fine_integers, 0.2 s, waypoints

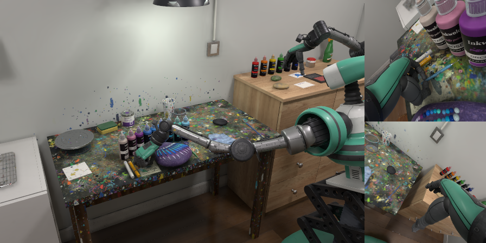R 425 62 362, 0 0 -100, 100 0 0, 96, tips 15 -12 123, 21 106 124, 4 106 125, -13 107 122, -28 104 102. L 503 797 -4, 1 0 -100, -6 -100 0, 0, tips 18 -37 106, 19 -54 108, 7 -44 65, -10 -41 58, -21 -40 53. Camera -598 1181 812, 79 -41 -45, -46 -89 0
42546,6168,36248,-22205,-22211,0,9600,1492,-1201,12307,2112,10563,12425,393,10631,12533,-1256,10666,12163,-2814,10435,10224,50279,79683,-433,31384,-1003,153,0,1806,-3696,10578,1949,-5402,10750,668,-4370,6527,-979,-4090,5806,-2132,-4021,5272

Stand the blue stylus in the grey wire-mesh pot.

42604,6235,36214,-22202,-22214,4,9600,1492,-1200,12307,2112,10562,12425,393,10631,12533,-1256,10666,12164,-2814,10435,10224,50385,79642,-488,31357,-1022,114,0,1861,-4172,10380,2029,-4807,10443,667,-4371,6317,-988,-4124,5738,-2124,-4109,5142
